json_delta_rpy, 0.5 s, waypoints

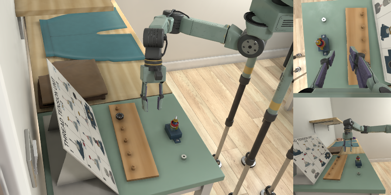R 699 214 115, 2 40 -92, 100 1 3, 42. Camera 969 1082 885, -21 -75 -63, -98 20 9

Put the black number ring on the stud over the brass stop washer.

{"arm": {"position": {"x": 98.6, "y": -49.7, "z": -22.9}, "rotation": {"roll": 22.7, "pitch": 0.9, "yaw": -6.8}}}
